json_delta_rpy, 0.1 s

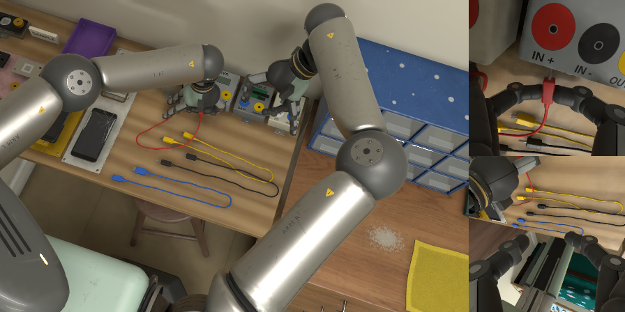R 591 -203 213, -25 42 -87, -6 -90 -42, 40, tips 0 -30 145, 23 103 129, 0 28 146, -23 103 129. L 622 -60 16, -1 1 -100, 24 -97 -1, 6, tips 0 14 127, 23 -85 142, 0 -10 130, -23 -92 138. Base. Camera 77 -232 1126, 38 4 -92, 31 -95 9

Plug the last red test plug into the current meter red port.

{"left": {"position": {"x": -1.1, "y": 0.8, "z": 13.7}, "rotation": {"roll": -1.4, "pitch": 0.4, "yaw": 1.2}, "grip": 0.00, "ring": {"ring_x": 0.0, "ring_y": 1.9, "ring_z": 1.2}}}
